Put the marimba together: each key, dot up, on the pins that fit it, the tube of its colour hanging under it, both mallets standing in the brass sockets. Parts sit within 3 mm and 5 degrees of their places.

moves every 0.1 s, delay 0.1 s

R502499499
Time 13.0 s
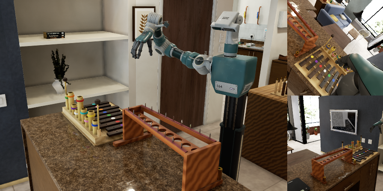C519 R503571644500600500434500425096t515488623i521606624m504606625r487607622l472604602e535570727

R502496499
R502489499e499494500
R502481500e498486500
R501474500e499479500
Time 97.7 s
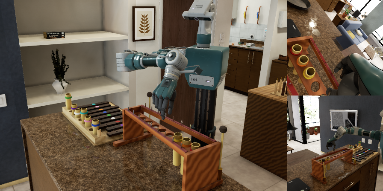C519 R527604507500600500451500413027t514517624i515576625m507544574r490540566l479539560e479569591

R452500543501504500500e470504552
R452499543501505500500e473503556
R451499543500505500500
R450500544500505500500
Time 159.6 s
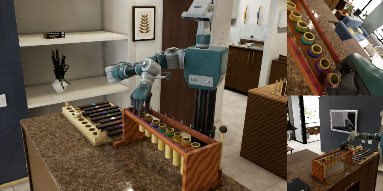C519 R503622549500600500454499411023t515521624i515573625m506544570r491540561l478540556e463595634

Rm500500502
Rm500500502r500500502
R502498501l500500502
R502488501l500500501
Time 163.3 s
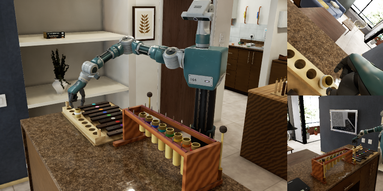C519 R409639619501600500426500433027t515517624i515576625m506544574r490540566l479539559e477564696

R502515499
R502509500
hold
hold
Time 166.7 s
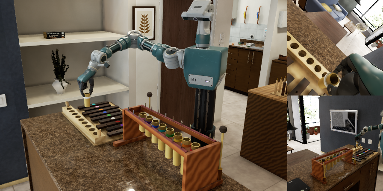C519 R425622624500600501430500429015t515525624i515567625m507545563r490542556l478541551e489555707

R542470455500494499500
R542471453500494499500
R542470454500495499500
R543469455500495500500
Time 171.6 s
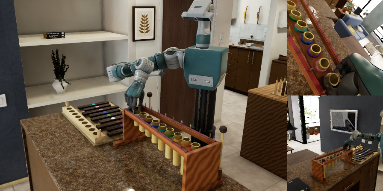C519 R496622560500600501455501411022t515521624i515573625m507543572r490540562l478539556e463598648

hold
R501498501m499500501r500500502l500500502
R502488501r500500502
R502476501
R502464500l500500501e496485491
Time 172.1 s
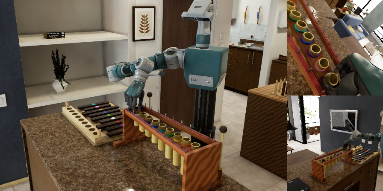C519 R496621560500600501455501411022t515521624i515573625m506543574r490540565l479539558e463597647

R500460503500498500500
R494468515500491500500
R488481528500484500500
R483492537500480500500
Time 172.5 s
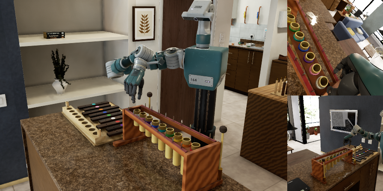C519 R495606561500600501459501409022t515521624i515573625m506543574r490540566l479539560e461591647

R483497539500478500500
R483500537500477500500
R483502535500478500500
R483509534499478499500
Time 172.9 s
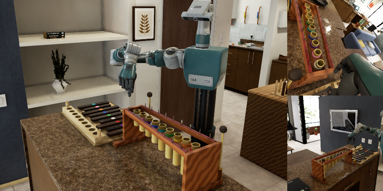C519 R487604577500600501488501401022t515521624i515573625m506543574r490540566l479539560e465577676

R482517535499478499500
R480529535499479500500
R479539535500479500500
R479547533500480500500
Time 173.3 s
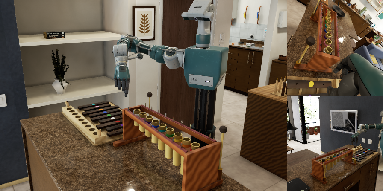C519 R479611591500600500519500402022t515521624i515573625m506543574r490540566l479539560e478559696

R481551531500480500500
R483551528500481501500
R486550525501483501500
R490546518501488501500
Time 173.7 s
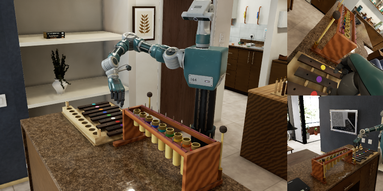C519 R470631604500600500545500411022t515521624i515573625m506543574r490540566l479539560e480559699

R495541511500492500500
R498533505
R500524502
R502512500
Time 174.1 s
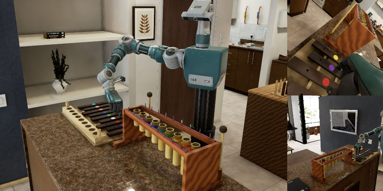C519 R467649610501600500556499417022t515521624i515573625m506543574r490540566l479539560e477563695

R502504500
hold
hold
R502506500
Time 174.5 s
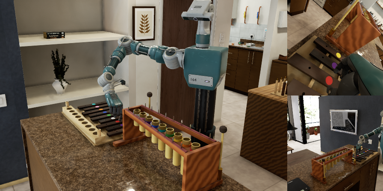C519 R467652610500600500556500417022t515521624i515573625m506543574r490540566l479539560e476564694

R502514500
R502518500
R501515500
R501508500
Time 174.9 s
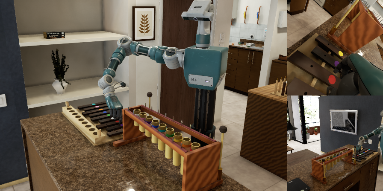C519 R467657610501600500556500417022t515521624i515573625m506543574r490540566l479539560e475566693

hold
hold
Rt500502500i500498500
Rt500504500i500495500
hold
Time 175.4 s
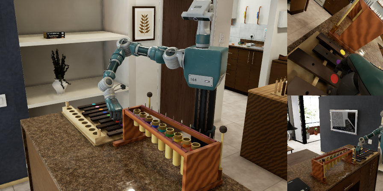C519 R467659610500600500556500417022t515521624i515573625m506543574r490540566l479539560e474566692

Rt500503500i500495500
Rt500503500i500499500
hold
Ri500495499
Rt501508498i501488497m500500498r500500498l500501498
Rt501514496i502482495m500500497r500500497l501500497
Rt501516496m500500497l501500497
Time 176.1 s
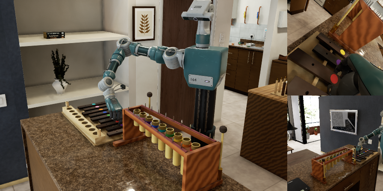C519 R467659610500600500556500417015t515525624i515568625m506543573r490540565l479539559e474566692

R502498500m500500497r500500497l501501497
R502489500m500500497r500500497l501500498
R502479500m500500497l500500498
R502474500m500500497r500500497l500500498
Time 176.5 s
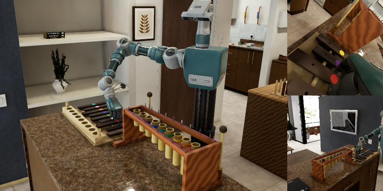C519 R467656610500600500556500417015t515526624i515567625m506543569r491540561l479540555e475566693

R502477500
R501486500m500500497r499500497l500501498
R501494500
hold
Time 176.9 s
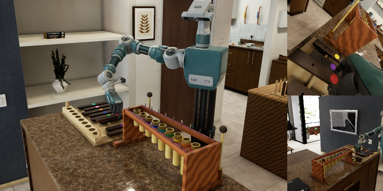C519 R467649610500600500556500417015t515526624i515567625m506543566r490540558l479540553e477563695

Ri503484496m500501498r500501499l500501499
R502498499
R503489496
R504476491t502516496m500501499r500501499l500501499
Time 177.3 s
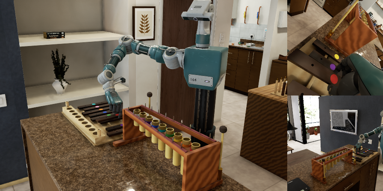C519 R467649610500600500556500417015t515526624i516567625m506544564r490541557l478541552e477563695

R506461485
R507450480
R508443477r500502499
R509441476
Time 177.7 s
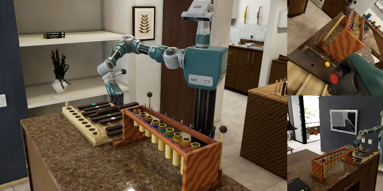C519 R469635604500600500556500417015t515526624i516567625m506545563r490542556l478542551e477562696

R509440476
R509440475
R512443471
R518451465
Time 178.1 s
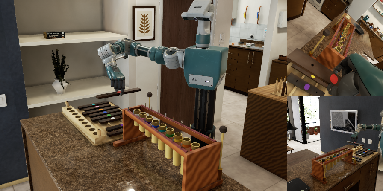C519 R472607593500600500556500417015t515526624i516567625m506545563r490543556l478542551e474566691

R526468456501500500500
R533484449e476529436
R538496446
R540500447
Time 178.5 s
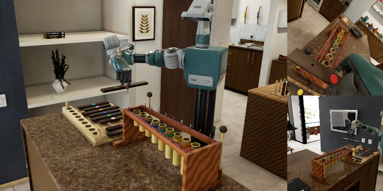C519 R481596577500600501556501417015t515526624i516567625m506545563r490543556l478542551e463579670

R541502448
R540502448
R539502447
R539503447e508505442
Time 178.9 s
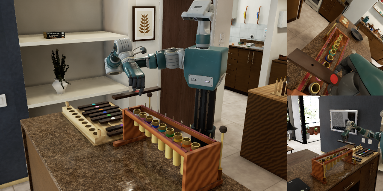C519 R498597552500600502556501417015t515526624i516567625m506545563r490543556l478542551e461585642

R539503447e512502444
R539502448e517500443
R539502448e521498444
R539503447
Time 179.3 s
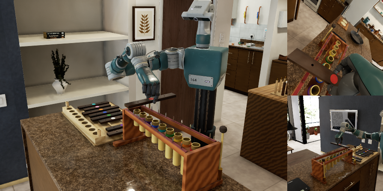C519 R514598530500600502556502417015t515526624i516567625m506545563r490543556l478542551e466586616

R538503447
R538503447
R538503448
R538503448499499500500
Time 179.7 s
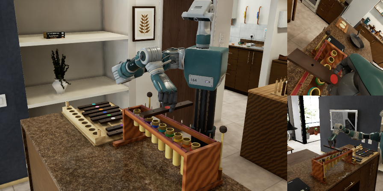C519 R530599508500600502556502417015t515526624i516567625m506545563r490543556l478542551e478584594

R538503447
R537503448
R534508452e546489467
R529513459
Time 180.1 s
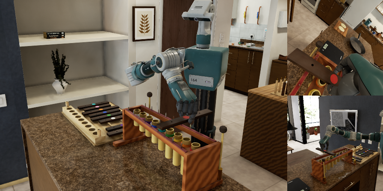C519 R545601487500600502557502418015t515526624i516567625m506545563r490543556l478542551e496581576

R518517474
R507519489
R500513498
Rt503517496
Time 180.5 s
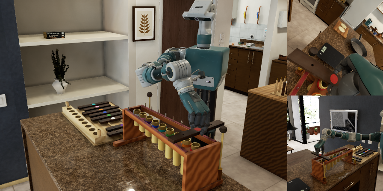C519 R552607477499600502557502418015t515526624i516567625m506545563r490543556l478542551e508580569

hold
hold
R501500501
hold
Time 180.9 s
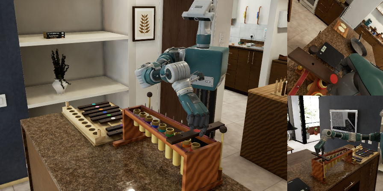C519 R552608477500600501556501417015t516526624i516567625m506545563r490543556l478542551e508581569

R500500502
R500500502
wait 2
R503501500
R503503498499499501500t501516495
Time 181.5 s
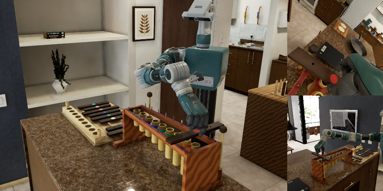C519 R551608477500600501556501417015t516526624i516567625m506545563r490543556l478542551e507581570

R503505499
R502505500499500500500
R501505501
R501504501
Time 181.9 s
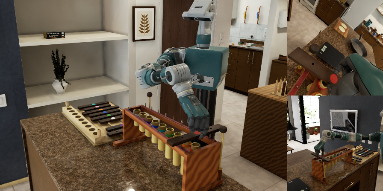C519 R552610476499600500557500418015t516526624i516567625m506545563r490543556l478542551e508582569

R501503501
R502504501
R502505501
R501505502
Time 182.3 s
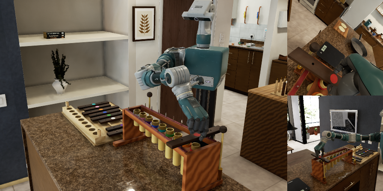C519 R552612476500600500557500418015t516526624i516567625m506545563r490543556l478542551e507583570

hold
R501500501
R502499501
hold
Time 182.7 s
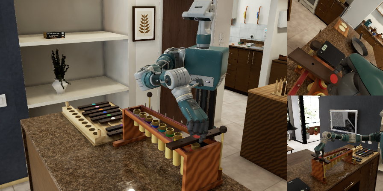C519 R551613477500600500557500418015t516526624i516567625m506545563r490543556l478542551e507584570

R502500501
R502505501t500516496
R502510502499499500500t500512497i501488497
R502508502t500504499i500496499
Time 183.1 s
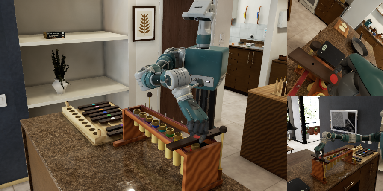C519 R552614476500600500557500418015t516526624i516567625m506545563r490543556l478542551e507585570

Rt501500500i500501500
Rt501499500
Rt501498500i501501500
Rt500498500i500502500
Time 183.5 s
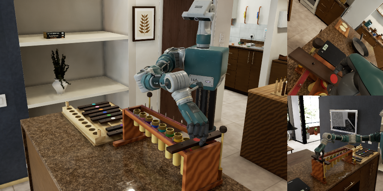C519 R552616477500600499558499418017t516525624i515569626m506545563r490543556l478542551e507586570

Rt500498500i500502500
R501500501m500500501
Rt499499500i500501500m500499505r500499502l500499501
Rm500498507r500498506l500499504
Rm500498508r500498504l500498504
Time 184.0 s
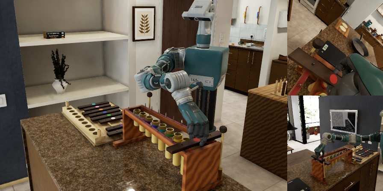C519 R552616477500600499558499418021t516522624i516572626m506545564r490543556l478542551e507586570

Rm500500506r500498507l501498506
Rm500501504
R501498501i499500500m500500502r500500504l501499504
R501487501m500500502r500500502
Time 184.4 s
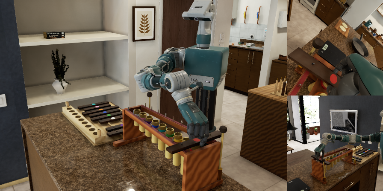C519 R552616477500600499558499418021t516522624i516572626m506543572r490540563l478539556e507586570

R500475503m500500501
R494469515501500501500
R484472529t499498500i500501500e473489514
R473482543501500500500
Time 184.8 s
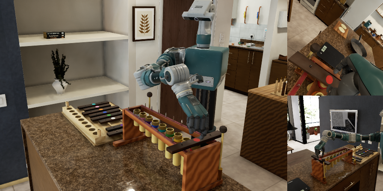C519 R551609479499600499558500418021t516522624i515572626m506543574r490540566l479539559e505583571

R467493553
R464500558
R465501559
R466500558
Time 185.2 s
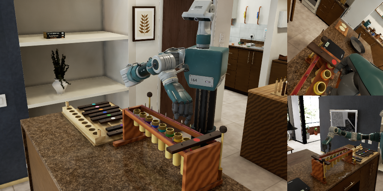C519 R538604498499600499557500418023t515520624i515573626m506543574r490540566l479539559e487585584

R467500558501500500500e463507552
R466501558e466505556
R466501558e471503557
R466500558
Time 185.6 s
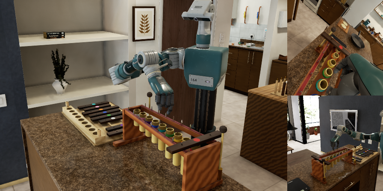C519 R523604522499600499557500418023t515520624i515573626m506543574r490540566l479539559e471588606

R466500557
R465500557501501500500
R466500558
R466500558
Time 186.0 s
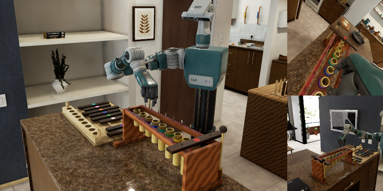C519 R508604545499600499557500418023t515520624i515573626m506543574r490540566l479539559e462589631

R466500558
R465500557
R466500557
R466503557
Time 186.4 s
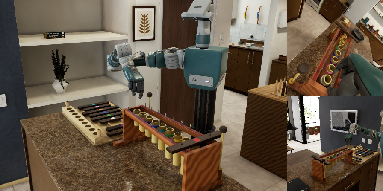C519 R494604568499600500556500417023t515520624i515573626m506543574r490540566l479539559e462583662

R466507556
R466512555e533459560
R467517554
R467522552
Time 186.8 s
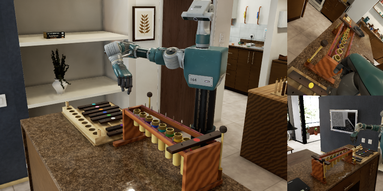C519 R479607592500600500556500417023t515520624i515573626m506543574r490540566l479539559e472567690

R467526551
R467527551
R467528551
R468528551
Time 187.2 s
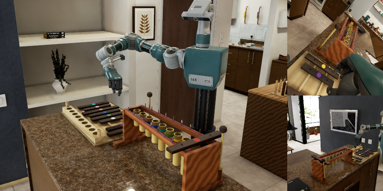C519 R465617613500600500556500417023t515520624i515573626m506543574r490540566l479539559e484558703

R468528550
R467527550
R468527550501500500500
R468528549
